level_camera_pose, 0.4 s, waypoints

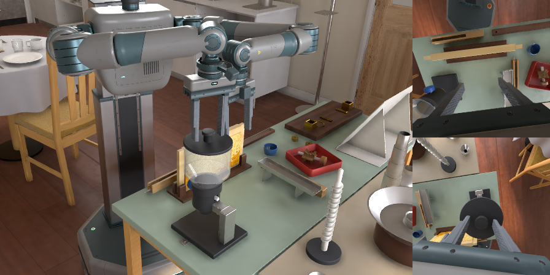R 20 517 996, 0 100 1, -88 0 -47, 67. L 119 620 1215, 6 100 -5, 70 -1 71, 100. Base. Camera 849, 1 47 88, 100 -3 0
R505629499500600501412500453067 L530655554506600495570499571100 B500500500

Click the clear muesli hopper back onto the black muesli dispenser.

R505613499500600500412500453094
